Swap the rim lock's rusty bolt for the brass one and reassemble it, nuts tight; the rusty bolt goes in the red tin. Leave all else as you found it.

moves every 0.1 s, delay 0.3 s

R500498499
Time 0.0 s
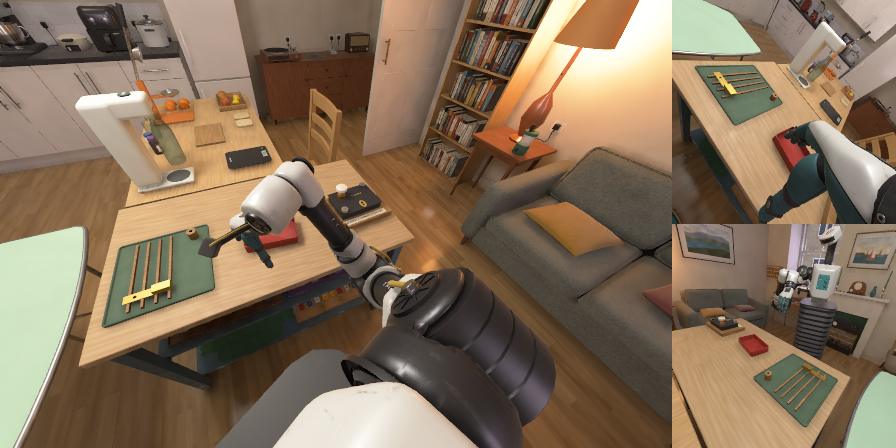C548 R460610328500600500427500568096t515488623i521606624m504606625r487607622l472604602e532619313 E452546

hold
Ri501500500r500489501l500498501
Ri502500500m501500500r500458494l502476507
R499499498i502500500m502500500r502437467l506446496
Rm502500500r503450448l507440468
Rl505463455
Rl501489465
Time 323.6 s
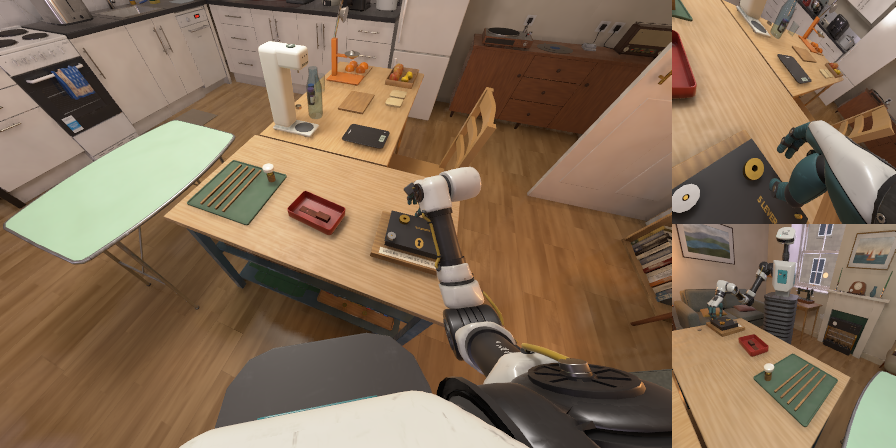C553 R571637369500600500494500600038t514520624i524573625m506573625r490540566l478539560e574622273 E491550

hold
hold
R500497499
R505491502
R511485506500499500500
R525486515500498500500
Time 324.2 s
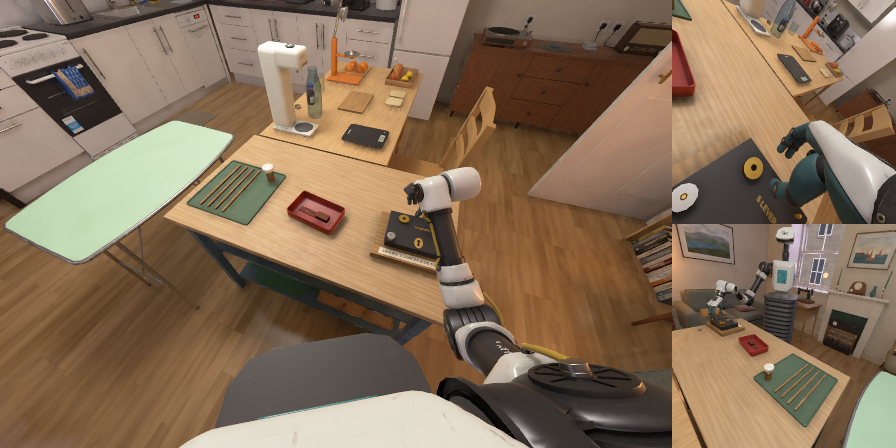C553 R570637369500600500494500600038t514520624i524573625m506573625r490540566l478539560e573622273 E491550

R538494522500496500500
R547502527500496500500
R547508527500496500500
R540515523501497500500
R530521517501497500500
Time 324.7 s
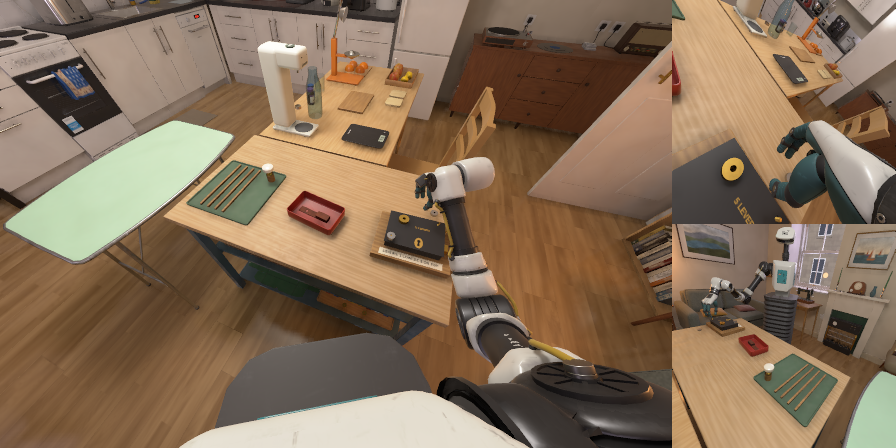C553 R579633375500600500491500600038t514520624i524573625m506573625r490540566l478539560e581616277 E491550

R519528511
R511531506
R505529503
R502523500
R500513499
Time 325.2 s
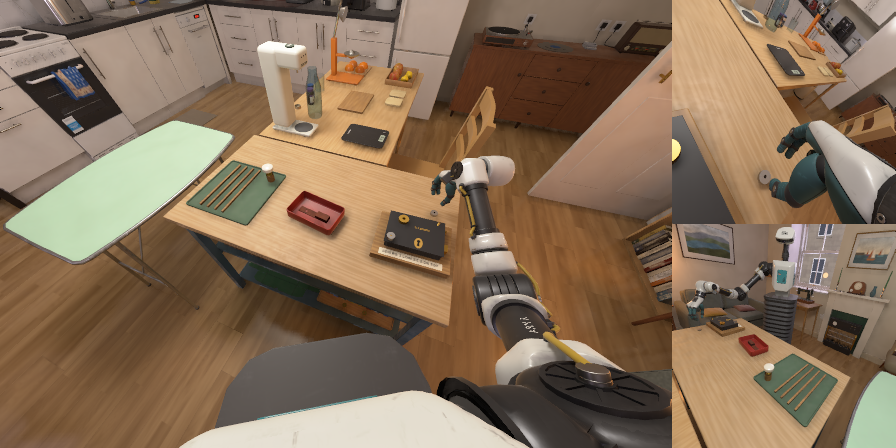C553 R597642385499600500486500599038t514520624i524573625m506573625r490540566l478539560e585608284 E491550

hold
R499499499
hold
hold
hold
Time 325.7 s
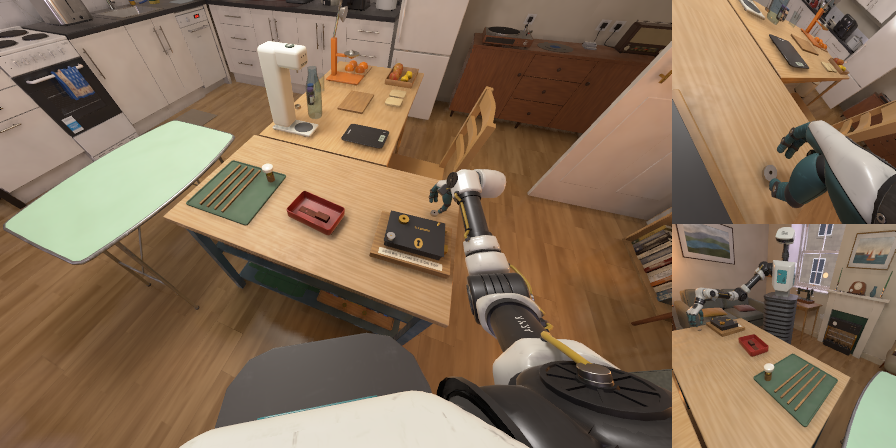C553 R598652386500600500486500599038t514520624i524573625m506573625r490540566l478539560e583609285 E491550

hold
R502505498
R504513497
R503519497500499499500
R501518498
R499515499
R499510499500500500500
R499505499
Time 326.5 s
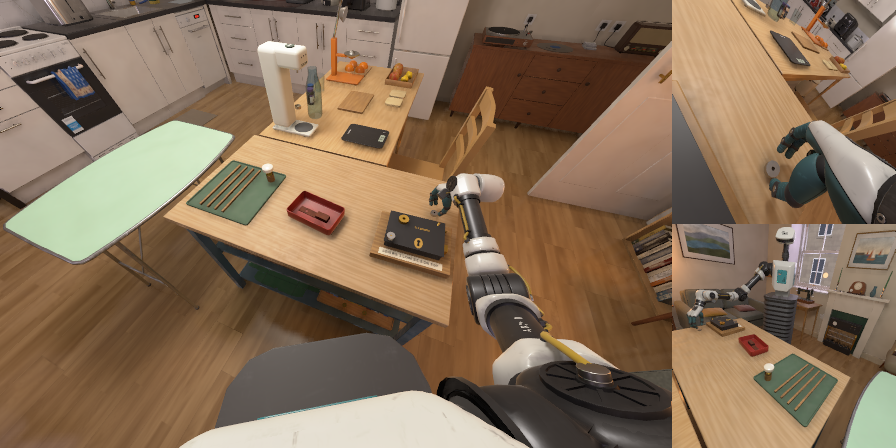C553 R600657385500600500486500599038t514520624i524573625m506573625r490540566l478539560e583610285 E491550

hold
hold
Rt501504500i499495500m500496500
hold
Ri500495500m500496500
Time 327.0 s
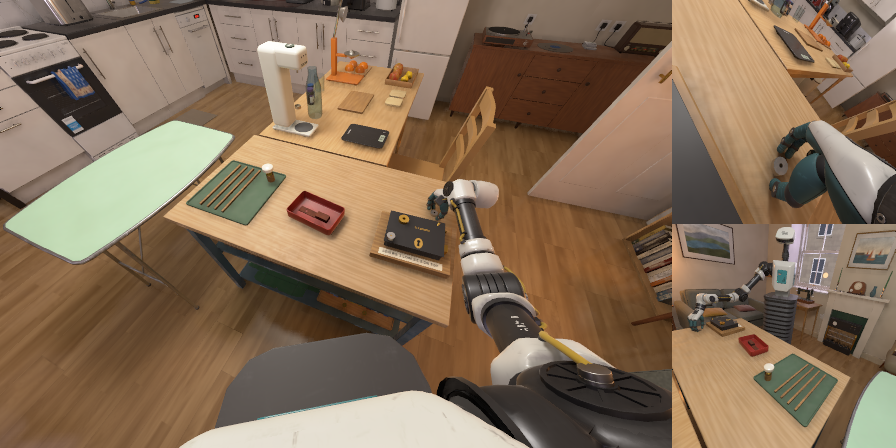C553 R600662385500600500485500599038t514520624i524573625m506573625r490540566l478539560e581610285 E491550

Rt500503500i500495500m500496500
Ri500495500m500496500
Rt500503500i500495500m500496500
Rt500503500i500495500m500496500
Ri500495500m500496500
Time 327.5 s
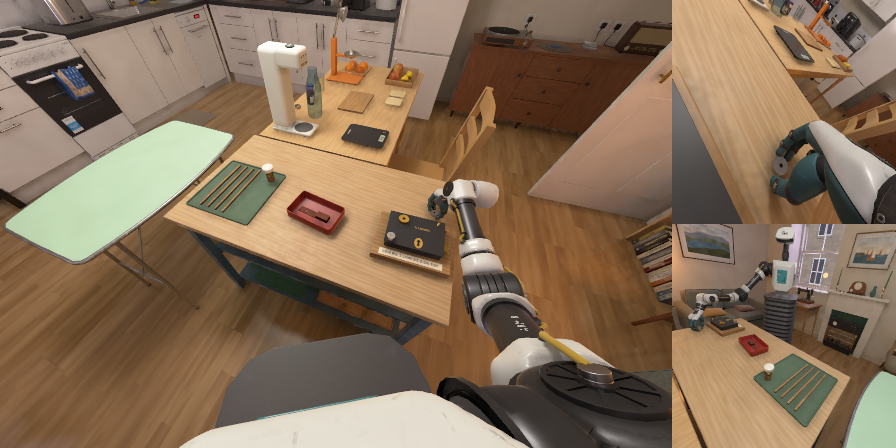C553 R600662385500600500485500599027t515525624i524566625m506567625r490540566l478539560e581610285 E491550

Rt500498500i500500499m500496500
Ri500501499m500495500
Rt501506499i499496499m500499499l500500499
Rt501513498i499493499m500498499r500501498l501500498
Rt500511498i499495499m500500499r500500497l501501497
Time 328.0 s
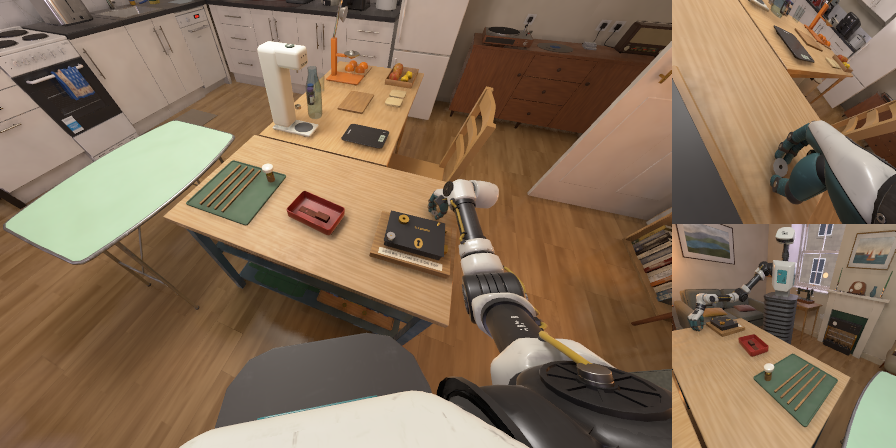C553 R600662385500600500485500599022t515525624i524562626m506562625r490540566l478539560e581610285 E491550

Ri499495499m500497499r500500497
Rt501509498i499494498m500496498r500500497l501500497
Rr500500497l500500498
Rt502510498r500500497l500500498
Rr500500497l500500498
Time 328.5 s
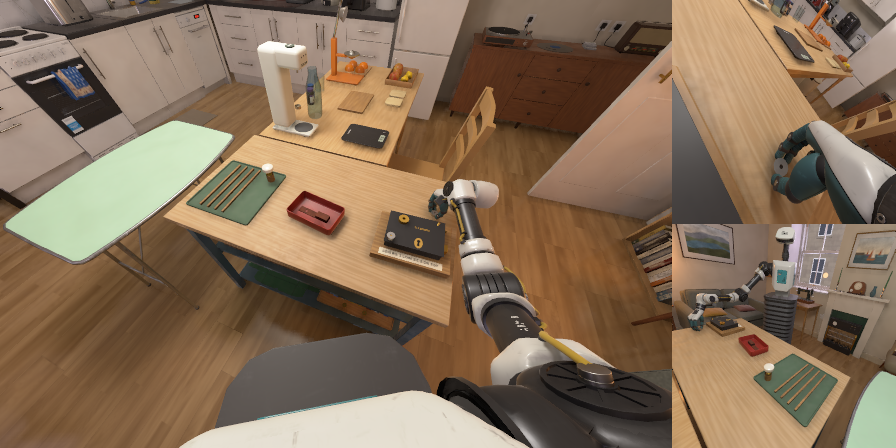C553 R600662385500600500485500599020t514527624i523561625m506562625r490540563l479540557e581610285 E491550

R499492499t502511497l500501498
R499482499i499494498m500496498r500501498l500501498
R499471498500499500500l500501498
R499464497500497500500t501511497i499493498r499501498
R498462495500494500500l500501499
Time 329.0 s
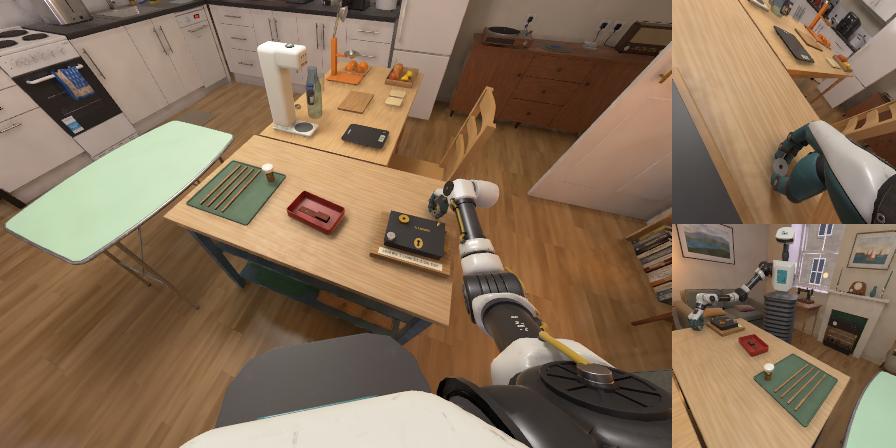C553 R600661385500600500485500599019t515527624i524561625m506562625r491540559l479540553e581610285 E491550

R498462494500491500500t501512497m500495498r499501499l500501499
R496464490500485500500r500502499
R494467486500476500500i499492498
R493474482500468500500t501513497
R492483479500463501500
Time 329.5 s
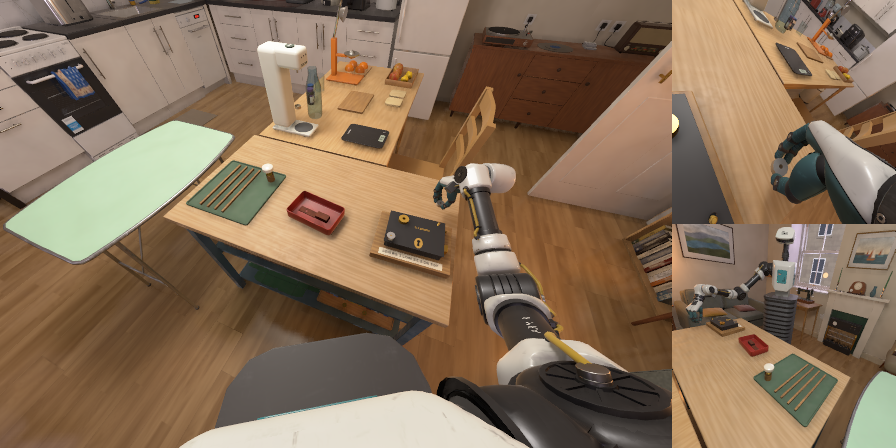C553 R599645384500600500476500597019t515527624i524561625m506562625r490542556l478542551e587608284 E491550

R492492478500462501500
R491497477500461501500
R491498477500461500500
R491498477500461500500
R491498477499461500500
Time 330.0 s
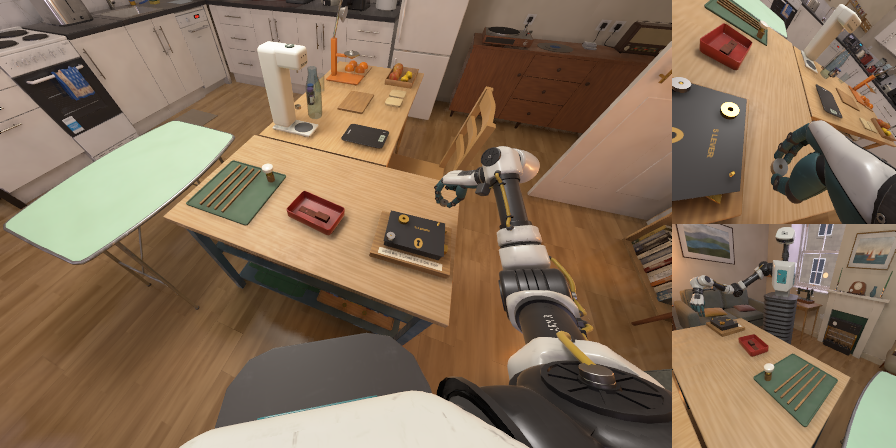C553 R596637375501600500429500571019t515527624i524560626m506562625r490543556l478542551e595601284 E491550

R491498478499462501500
R492498481499467501500t503513496i498492497
R493498485500475500500
R496498490500485500500
R498498494500493500500
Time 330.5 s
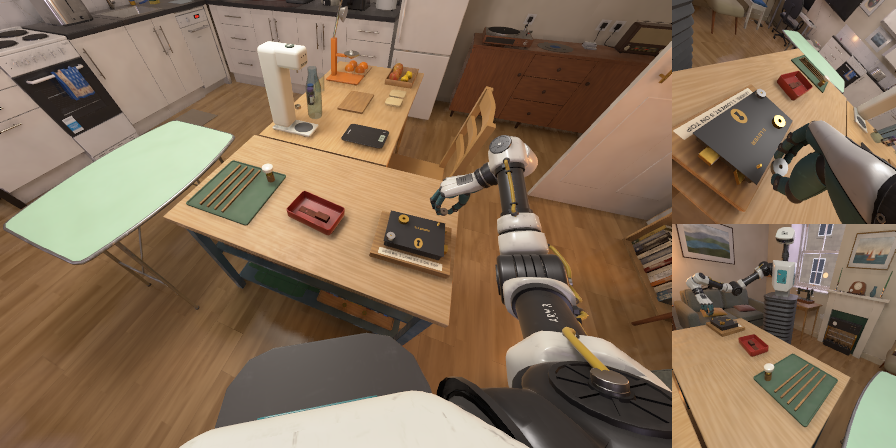C553 R592637365500600500401500515019t515527624i524560626m507562625r490543556l478542551e593598289 E491550

hold
hold
hold
hold
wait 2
R500502498500498500500
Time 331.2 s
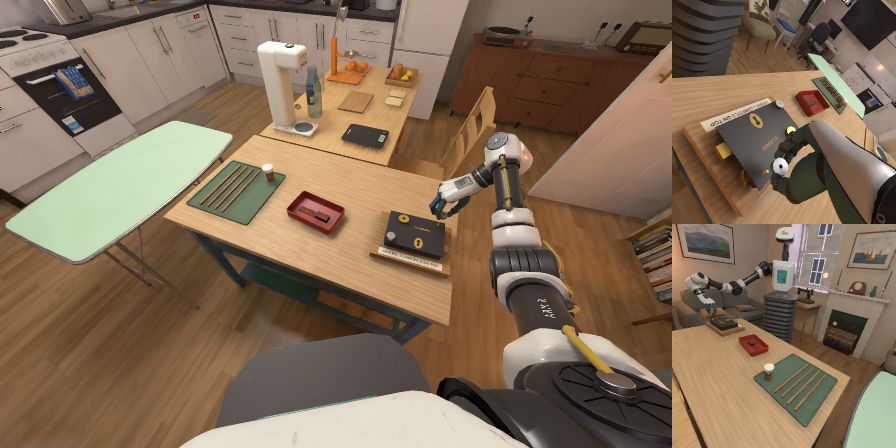C553 R591637362500600500400500496019t516527624i524560625m506562625r490543556l478542551e591597292 E491550

R500506497500496499500
R500509497499496499500
R500509498500497500500
R500509498500498500500
R499510498
R499509498
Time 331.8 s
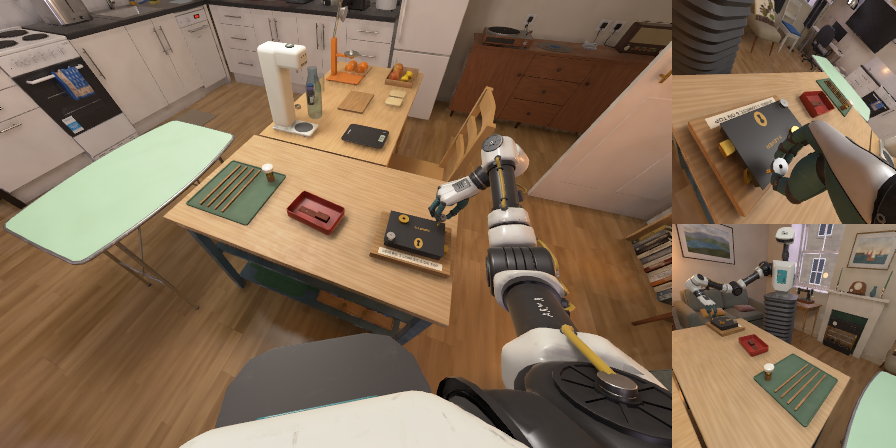C553 R591640362500600500400500492019t516527624i524560625m506562625r490543556l478542551e589597293 E491550

R499507499
R499503499
hold
hold
hold
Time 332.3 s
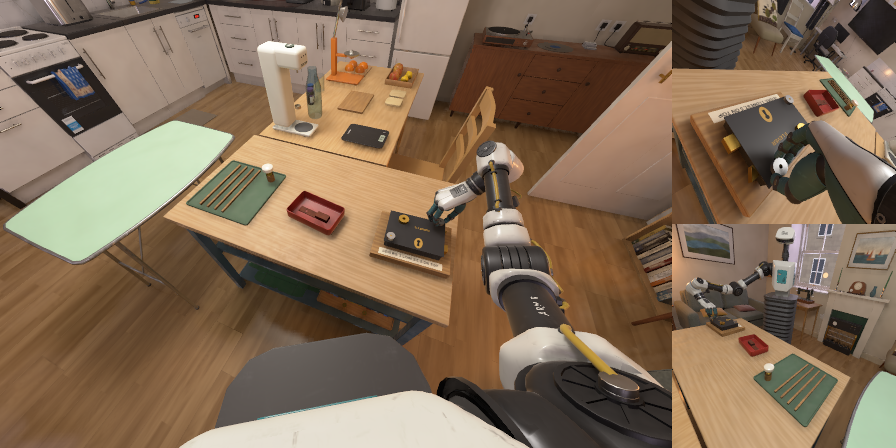C553 R591645362500600500400500490019t516527624i524560625m506562625r490543556l478542551e587597294 E491550

R499499499
R500500499500504500500
R500501499500520499500t501513497i498491497m499496499
R501499498501539499500
R500498498501550500500
R500498498501553501500
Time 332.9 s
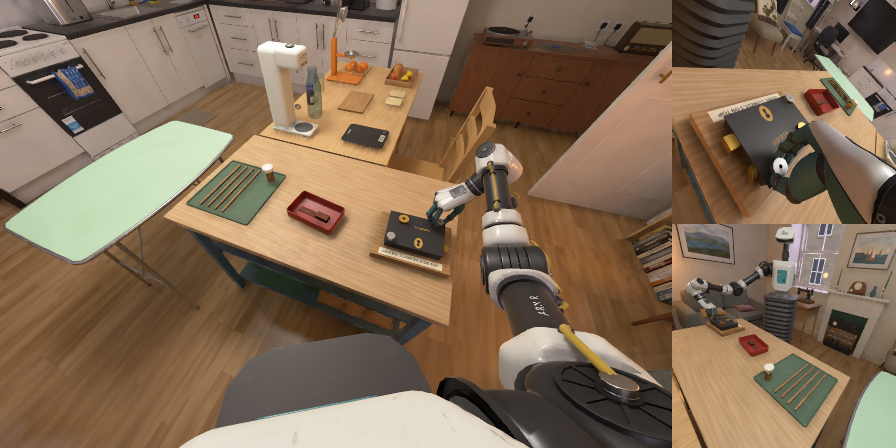C553 R591646362500600500400500492019t516527624i524561625m506562625r490543556l478542551e587597294 E491550

R499498499500552501500
R499498499500552500500
R499498499501551500500
R499498498501550499500
R498498498501551499500
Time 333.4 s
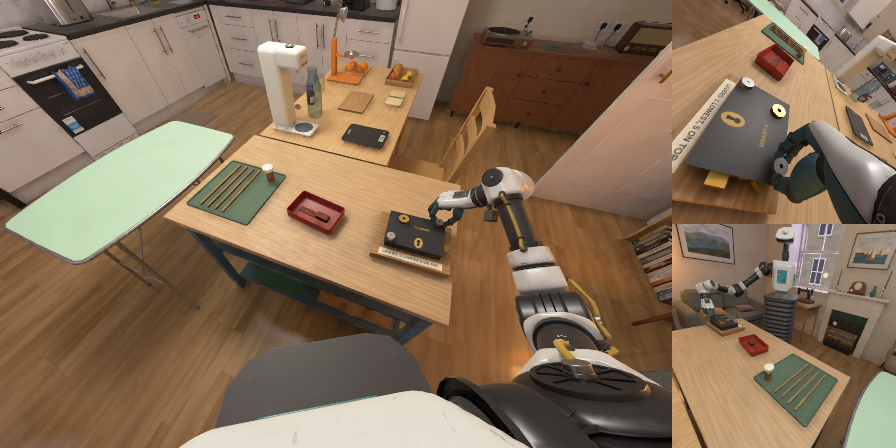C553 R591646362500600499421501561019t514528624i524561625m506563625r490543556l478542551e602604271 E491550

R498498499500553500500t504511497i498490496m500494498
R499498499500557500500
R499498499500560500500
R499498498500562499500
R498498498500565499500
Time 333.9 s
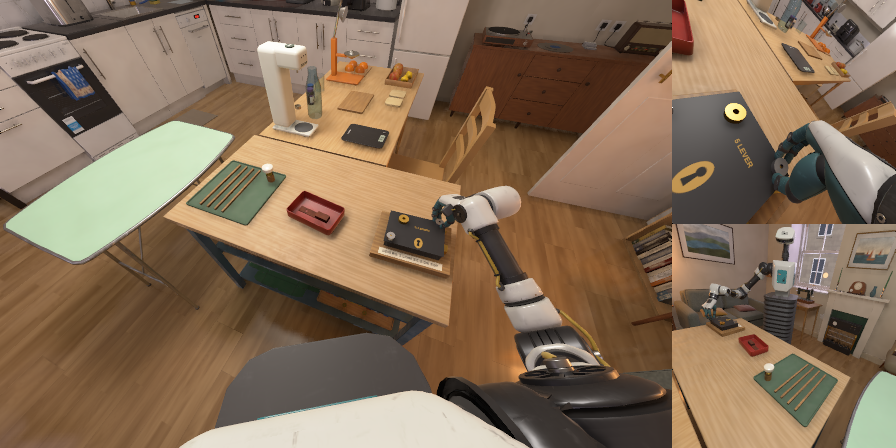C553 R591646362500600500484500599019t514528624i524561625m506563625r490543556l478542551e598613259 E491550

R498498498500567499500
R497498498499568499500
R497498498499568499500
R497498499499568499500
R497498499500555499500t501506499i499495499m500497499
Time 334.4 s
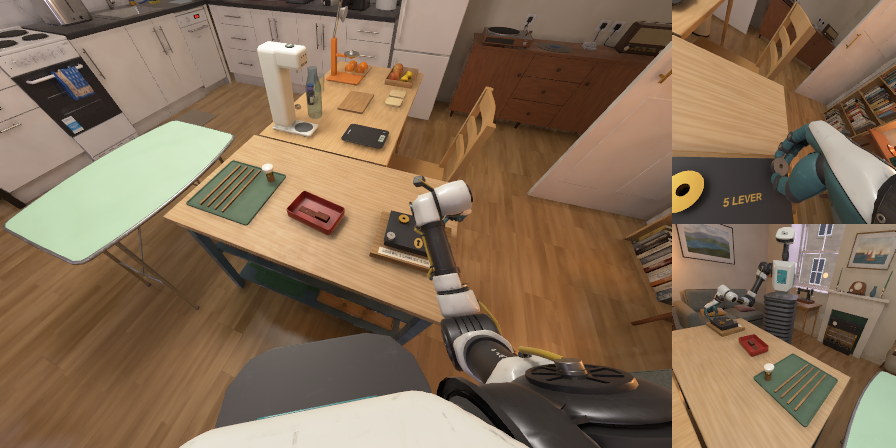C553 R592646362499600501581500558019t515528624i524561625m506562625r490543556l478542551e569624271 E491550

R497498499500531500500t500499500i500500501m500499500
R497498499500511500500t500498500i500502500m500502500
Rt501496500i500504499m500503499
R498499498499487500500t501494500i500508499m500507499r500499502l500499501
R499499499499463501500t500497500i499508499m500507499r500497503l501497503
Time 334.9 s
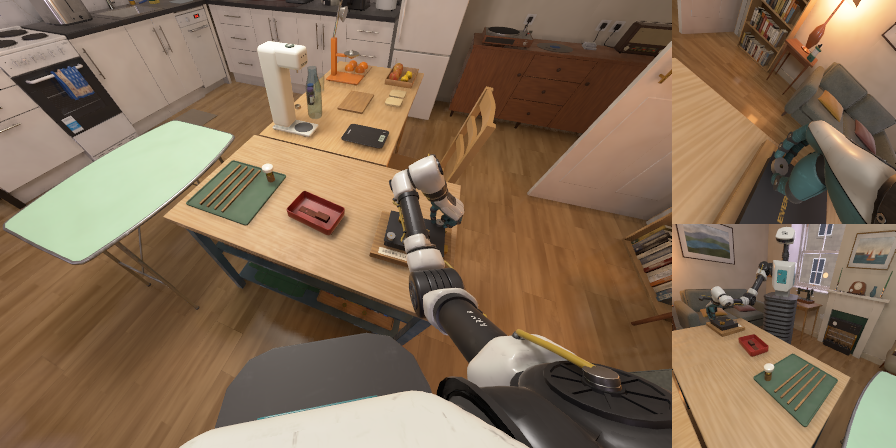C553 R592646362501600500596499472019t514528624i524561625m506563626r490543556l478542551e556614291 E491550

R500499498500442500500i499506500r500498506l501498505
R500498498500434500500i500501500m501501500r500499504
R499498498500433500500i500499501m501499501l500500502
R499497499500433500500r500500502l500500502
R499498500501434500500m500499500
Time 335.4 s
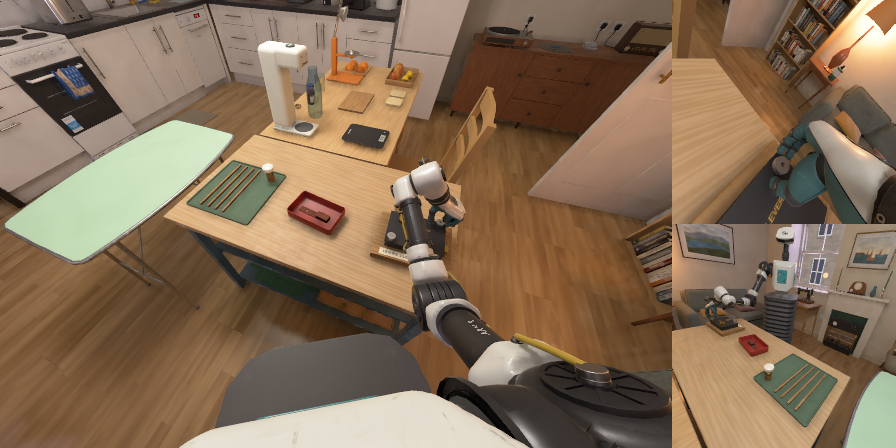C553 R592646362500600500600500508034t515523624i524571625m506572625r490540559l479539554e560620282 E491550

R499498500501435500500r500500502
R499498499500438501500r500500502l500500502
R499497499500442501500r500500502
R499497499500445501500r500500502
R499498499500448501500l501500501
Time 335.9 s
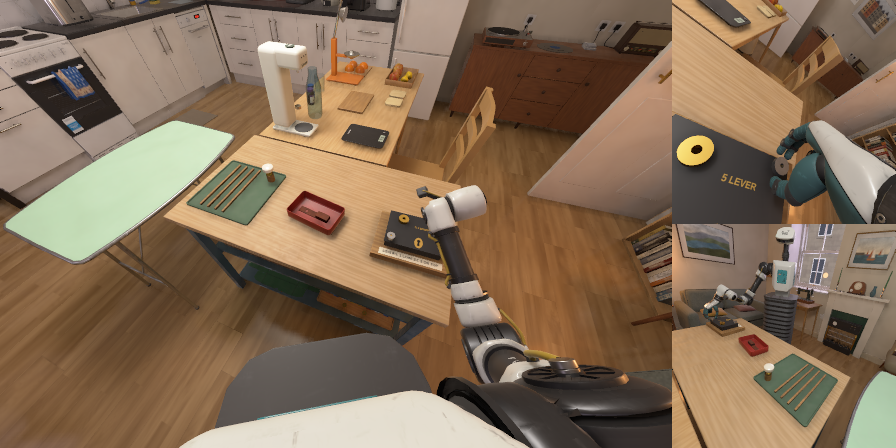C553 R592646362501600499549500587033t515523624i524570626m507571625r490540563l478539557e583622263 E491550

R499498500500449502500
R500498500500450502500
R500497500500449501500
R500497500500449500500
R499497500500448500500t500503501i500494500m500495500
